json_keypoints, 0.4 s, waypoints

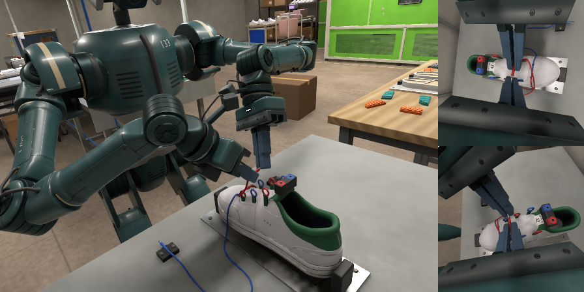R 487 -18 153, 13 67 -73, 99 -3 14, 4. L 486 24 160, 39 -36 -84, -89 8 -45, 2. Base. Camera 822 -339 447, -71 55 -44, 65 76 -11
{"right": {"points": [472.1, -97.6, 241.2, 475.4, -17.1, 151.4, 499.6, -17.9, 154.9]}, "left": {"points": [439.1, 67.6, 261.7, 476.4, 25.0, 155.3, 496.2, 23.1, 165.4]}, "base": [0.0, 0.0, 0.000]}

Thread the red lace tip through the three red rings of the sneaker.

{"right": {"points": [472.2, -97.8, 241.4, 477.6, -17.3, 151.9, 497.6, -17.9, 154.8]}, "left": {"points": [438.9, 67.5, 261.7, 471.1, 25.3, 152.7, 501.1, 22.5, 167.9]}}
